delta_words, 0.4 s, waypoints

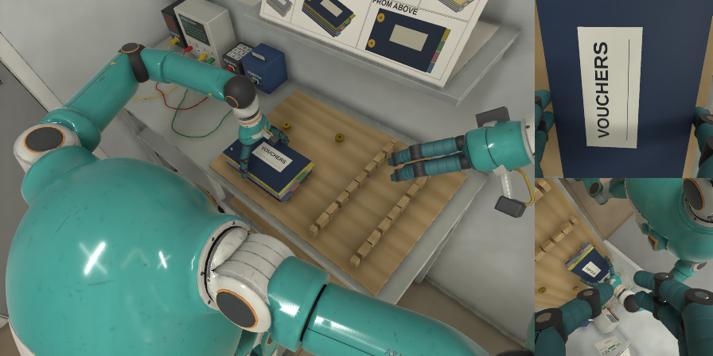R 135 423 296, -75 60 27, -65 -66 -37, 19, tips 0 -19 145, 12 18 146, -12 18 147. L -128 728 595, 6 100 1, -72 5 -69, 126, tips 0 75 145, 12 -77 145, -12 -76 145. Base. Camera 786, -13 81 58, 99 16 0

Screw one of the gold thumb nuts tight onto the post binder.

R open 1t500499500i500500500m500500500 L up 31 close 1t500509494i500492495m500492495 B500500500
